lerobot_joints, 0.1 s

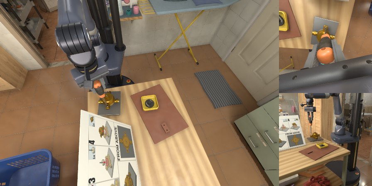R joints -22 27 66 0 88 165, 493 178 1084, -2 0 -100, 60 -80 -1, 31. Torso joints 462. Base. Camera 774 362 1507, -53 -3 -84, -7 100 0
{"j1.pos": -22.1, "j2.pos": 26.6, "j3.pos": 66.4, "j4.pos": 0.2, "j5.pos": 87.8, "j6.pos": 165.0, "grip.pos": 28, "t1.pos": 461.7, "forward.pos": 0.0, "left.pos": 0.0, "turn_left.pos": 0.0}

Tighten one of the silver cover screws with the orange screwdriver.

{"j1.pos": -22.2, "j2.pos": 26.6, "j3.pos": 65.6, "j4.pos": 0.0, "j5.pos": 88.8, "j6.pos": 151.1, "grip.pos": 20, "t1.pos": 461.7, "forward.pos": 0.0, "left.pos": 0.1, "turn_left.pos": 0.0}
